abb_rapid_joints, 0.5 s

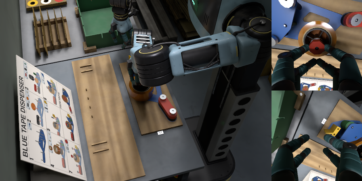R joints 27 66 -55 129 -123 85 116, 334 -241 131, 0 0 -100, -50 87 0, 32, tips 19 -24 131, 19 24 131, -19 23 131, -19 -23 131. L joints 86 2 -121 103 -107 63 -154, 323 -40 99, 8 1 -100, -15 99 0, 27, tips 19 22 131, 19 -22 131, -19 -6 126, -19 6 126. Torso joints 868. Base. Camera 524 728 1063, -15 -59 -79, -97 26 -1
T_ROB_R: MoveAbsJ [26.9,66.1,-54.7,128.6,-122.8,84.9,116.4], vmax, fine, tool0;
T_ROB_R: g_MoveTo 31.7;
T_ROB_R: Set_thumb [19.0,-24.1,131.5];
T_ROB_R: Set_index [18.6,23.8,130.8];
T_ROB_R: Set_middle [-18.6,23.4,130.8];
T_ROB_R: Set_ring [-18.6,-23.3,130.9];
T_ROB_L: MoveAbsJ [85.7,1.9,-120.7,102.5,-107.3,63.0,-154.2], vmax, fine, tool0;
T_ROB_L: g_MoveTo 27.3;
T_ROB_L: Set_thumb [19.0,21.9,130.8];
T_ROB_L: Set_index [18.6,-21.6,130.9];
T_ROB_L: Set_middle [-18.6,-6.3,126.0];
T_ROB_L: Set_ring [-18.6,6.1,126.0];
Set_torso [867.7];
Set_base [0.0,0.0,0.0];

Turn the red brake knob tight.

T_ROB_R: g_MoveTo 31.4;
T_ROB_R: Set_thumb [19.0,-24.0,131.5];
T_ROB_R: Set_index [18.6,23.5,130.7];
T_ROB_R: Set_middle [-18.6,23.2,130.4];
T_ROB_R: Set_ring [-18.6,-23.4,131.3];
T_ROB_L: MoveAbsJ [84.9,2.2,-120.1,102.5,-107.6,64.6,-145.1], vmax, fine, tool0;
T_ROB_L: g_MoveTo 35.0;
T_ROB_L: Set_thumb [19.0,26.7,130.9];
T_ROB_L: Set_index [18.6,-26.4,130.9];
T_ROB_L: Set_middle [-18.6,-10.9,126.6];
T_ROB_L: Set_ring [-18.6,10.7,126.6];
Set_base [-0.2,0.1,0.0];
